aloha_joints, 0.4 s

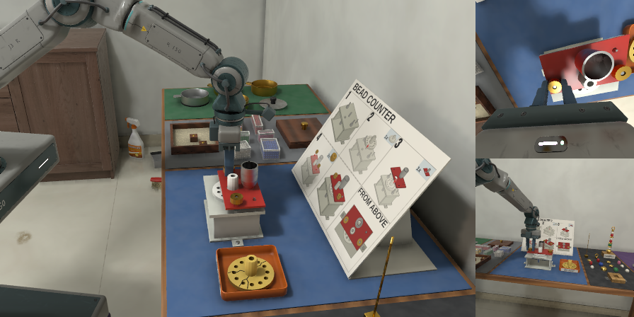R joints -16 48 -19 73 16 62 168, 684 60 104, 0 0 -100, 12 -99 0, 26. Torso joints 469. Camera 799 -837 636, -9 87 -49, 99 12 2
[-0.286, 0.845, -0.337, 1.266, 0.286, 1.076, 2.937, 0.23, 0.469]

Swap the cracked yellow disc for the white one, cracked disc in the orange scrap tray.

[-0.287, 0.845, -0.338, 1.266, 0.288, 1.076, 2.946, 0.46, 0.469]
